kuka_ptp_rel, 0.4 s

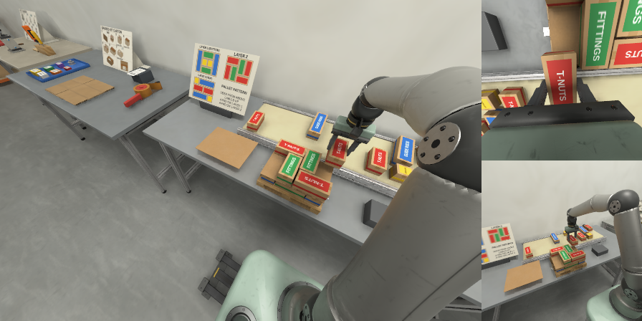R joints -14 19 -6 94 2 66 6, 542 78 109, 1 0 -100, -2 100 0, 55. Torso joints 356. Base. Camera -1 189 550, 55 32 -78, 50 -86 0

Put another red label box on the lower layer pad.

PTP_REL {A1 -1.72, A2 -9.76, A3 0.24, A4 10.44, A5 -1.41, A6 -0.59, A7 3.81}
GRIP(45.8)
